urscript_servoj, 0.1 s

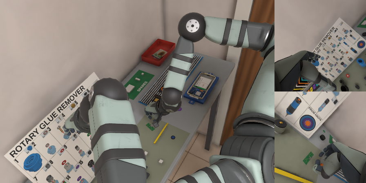R joints 102 -12 43 99 59 26 38, 465 -17 34, 0 2 -100, 96 -26 -1, 5, tips 14 27 90, 15 52 91, 5 36 62, -8 34 55. L joints 147 62 57 121 72 0 -34, 468 295 329, 0 0 -100, -100 0 0, 81, tips 13 10 103, 18 -89 104, 3 -89 105, -11 -90 102. Torso joints 825. Base. Camera 90 513 879, 45 -54 -71, -83 -54 -11
servoj([1.7885, -0.2062, 0.7420, 1.7306, 1.0381, 0.4525, 0.6553]) # right
rq_move(240) # right
set_thumb([0.014, 0.027, 0.090]) # right
set_index([0.015, 0.052, 0.091]) # right
set_middle([0.005, 0.036, 0.062]) # right
set_ring([-0.008, 0.034, 0.055]) # right
servoj([2.5738, 1.0835, 0.9872, 2.1084, 1.2612, -0.0065, -0.5936]) # left
rq_move(0) # left
set_thumb([0.013, 0.010, 0.103]) # left
set_index([0.018, -0.089, 0.104]) # left
set_middle([0.003, -0.089, 0.105]) # left
set_ring([-0.011, -0.090, 0.102]) # left
set_torso([0.825])
set_base([0.000, 0.000, 0.0000])

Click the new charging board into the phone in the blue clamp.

servoj([1.7614, -0.2299, 0.7403, 1.6969, 1.0639, 0.4466, 0.6971]) # right
set_index([0.015, 0.051, 0.091]) # right
set_middle([0.005, 0.036, 0.063]) # right
set_base([0.000, 0.000, 0.0005])
